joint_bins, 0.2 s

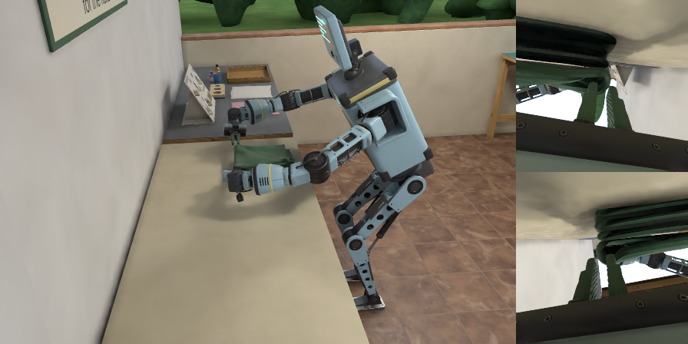R joints 94 30 -66 50 140 -72 82, 645 -133 881, 0 95 -30, -99 -4 -11, 14. L joints 94 33 -65 45 141 -79 79, 644 188 880, -1 -95 -31, 99 -4 11, 15. Torso joints 380. Base. Camera 619 1917 1764, -3 -89 -46, -100 5 -3

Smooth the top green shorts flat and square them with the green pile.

129 131 129 127 127 124 128 34 130 130 129 125 127 123 128 34 128 128 128 128
